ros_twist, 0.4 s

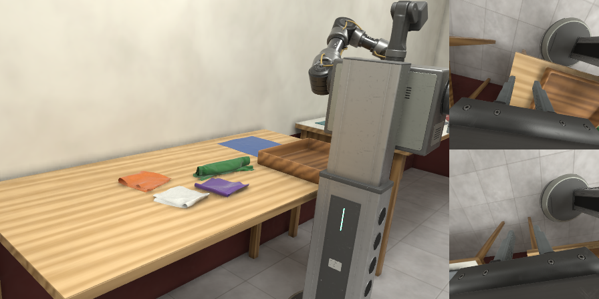R 470 -141 1012, 0 0 -100, -100 0 0, 38. L 470 140 1012, 0 0 -100, -100 0 0, 37. Base. Camera -1404 -474 1346, 75 60 -28, 64 -76 7

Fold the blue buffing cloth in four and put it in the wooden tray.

right_twist: {linear: {x: 0.000, y: 0.002, z: -0.001}, angular: {x: 0.00, y: 0.00, z: 0.02}}
right_gripper: {position: 0.038}
left_twist: {linear: {x: 0.000, y: 0.000, z: 0.000}, angular: {x: 0.00, y: 0.00, z: 0.00}}
left_gripper: {position: 0.037}
cmd_vel: {linear: {x: 0.045, y: 0.003}, angular: {z: 0.378}}
